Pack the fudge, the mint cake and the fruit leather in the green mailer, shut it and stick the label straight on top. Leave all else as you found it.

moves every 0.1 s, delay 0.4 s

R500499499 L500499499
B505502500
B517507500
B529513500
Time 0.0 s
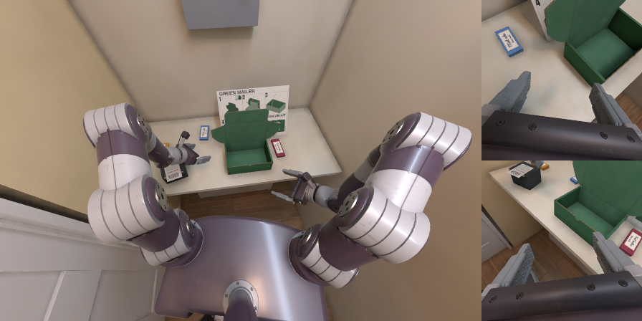C557 R537659324435554553549477584094e577560295 L450667367540570559578508438094e436563306

B535515500
B532514500
B521509500
hold
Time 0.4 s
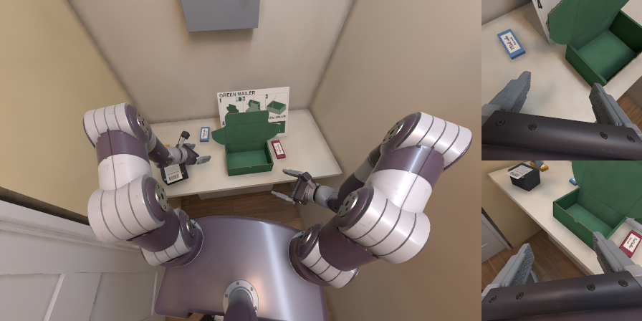C557 R537659325434553554549476584094e576559298 L449666368540570560578509438094e435563309

hold
hold
hold
hold
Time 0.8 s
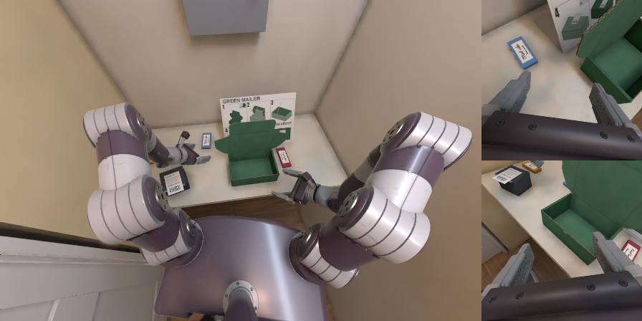C558 R538660322435554553549477584094e579559290 L450669365540570559578508437094e438563302

hold
hold
hold
hold
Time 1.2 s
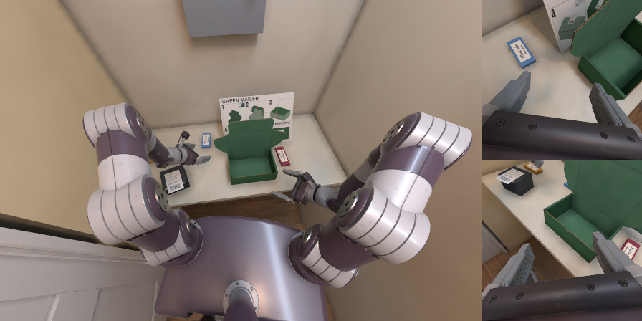C557 R537659325434553553549477584094e577559296 L449667368540570559578509438094e436563307

L493500505502500505488
L483502514504499512500
L473503521506498519500
L464503524506498524500
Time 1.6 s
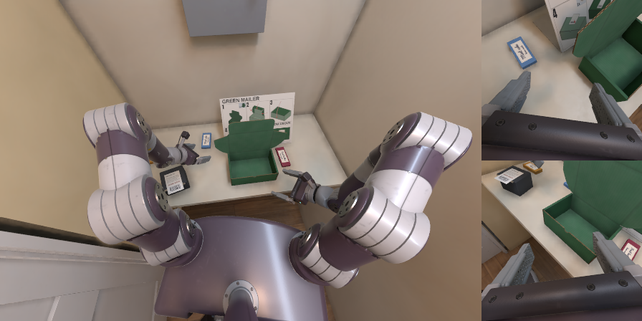C557 R537659324435554553549477584094e577559295 L450667367540570559578508438094e436563306

L455505520500496526500
L449506514493493527500
L447506509488491526500
L447507506485491524500
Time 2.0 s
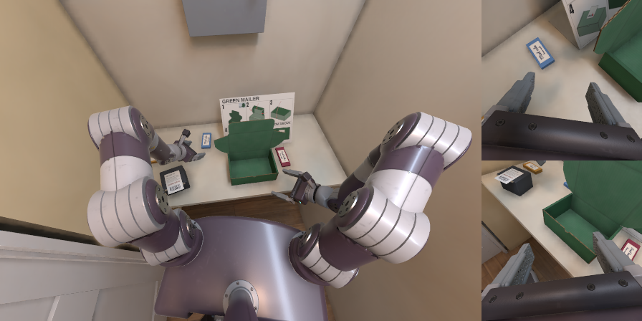C557 R537659324435554553549477584094e577559295 L439669375521573565573532440082e438566305

L447509505481494522500
L446511506479499521500e489514532
L448514508477505517500
L453516508476509512500
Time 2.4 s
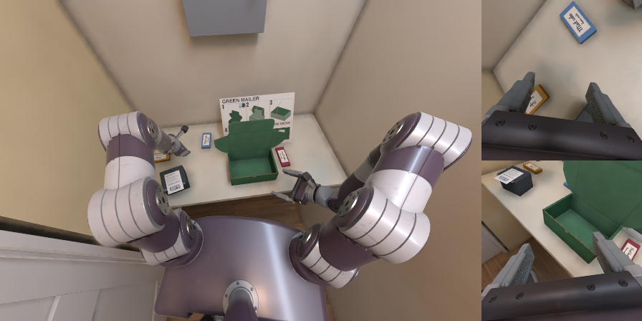C557 R537659324435554553549477584094e577559295 L419672380490583555565548441082e439569307

L457519507475512508500
L461519507475514506500
L464517507477514505500
L468515506479513505500
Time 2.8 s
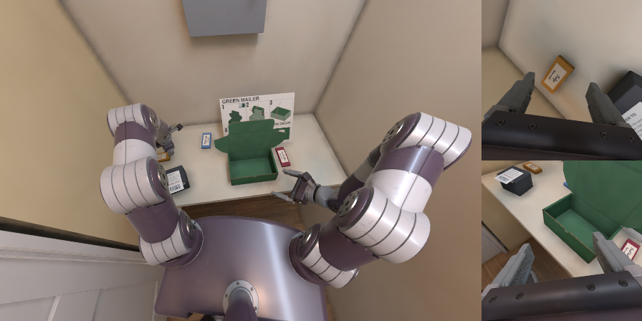C557 R537659324435554553549477584094e577560295 L397679383467590527550541424082e433574320

L475512504484510504500
L483508503490507503500
L492503501495504502500
hold
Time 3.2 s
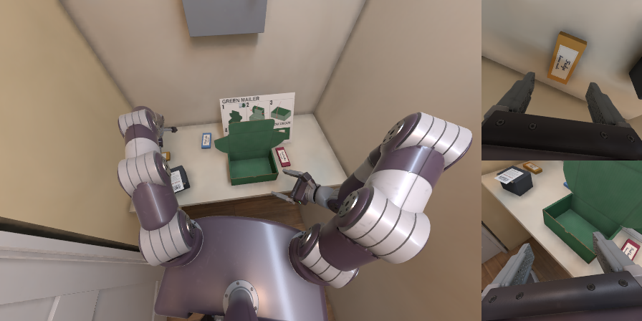C558 R537659324435554553549477584094e577560294 L379688387463593498528509405082e423596334

hold
hold
hold
L500498499
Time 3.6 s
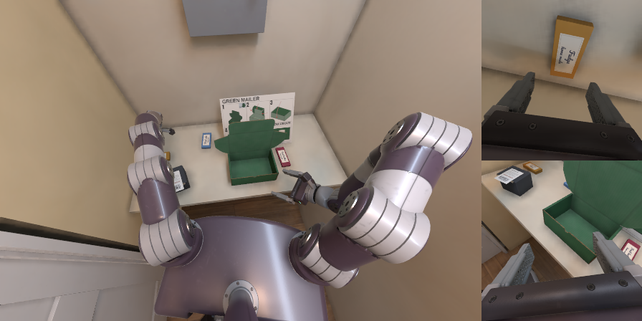C558 R537659324435554553549477584094e578560294 L375691387460591491522500402082e422605336

hold
hold
hold
L500506498
L500515497
